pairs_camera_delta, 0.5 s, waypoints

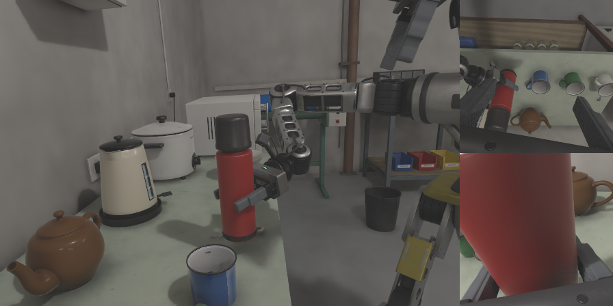R -1 98 640, -80 40 -44, -54 -18 82, 72. L 249 -142 446, -27 93 24, -28 17 -95, 96. Camera 384, -6 -97 -25

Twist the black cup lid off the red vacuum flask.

R: position x=-116 y=-8 z=+70 rotation rx=-0.1 ry=-0.5 rz=-0.1 grip=-10 | L: position x=+0 y=+0 z=+0 rotation rx=+0.0 ry=+0.0 rz=-0.1
